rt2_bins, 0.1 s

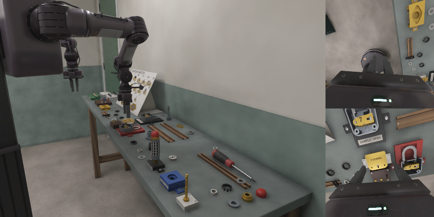R 480 -30 68, 0 0 -100, -46 -89 0, 82. L 381 362 171, 0 0 -100, 77 -64 0, 18. Base. Camera -245 -999 411, 70 67 -26, 69 -72 -1

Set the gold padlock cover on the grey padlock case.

0 129 130 128 128 128 134 65 128 128 128 128 128 128 213 128 128 128
